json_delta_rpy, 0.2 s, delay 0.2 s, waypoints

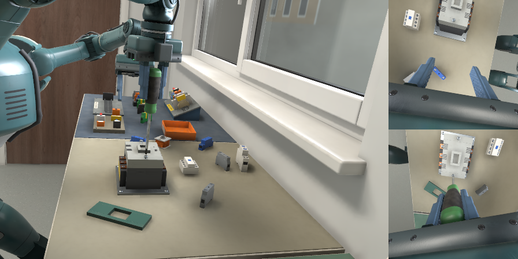R 421 -93 242, 0 1 -100, 89 45 0, 29. L 385 144 175, 3 -46 -89, -100 -8 1, 68. Base. Camera 377 -850 402, 19 94 -29, 98 -16 12

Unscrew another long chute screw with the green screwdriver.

{"right": {"position": {"x": 0.0, "y": 0.4, "z": -2.4}, "rotation": {"roll": 0.0, "pitch": 0.0, "yaw": 0.2}, "grip": 0.00}, "left": {"position": {"x": -0.1, "y": -0.5, "z": 0.0}}, "base": {"forward": 0.1, "left": 0.1, "turn_left": 0.0}}
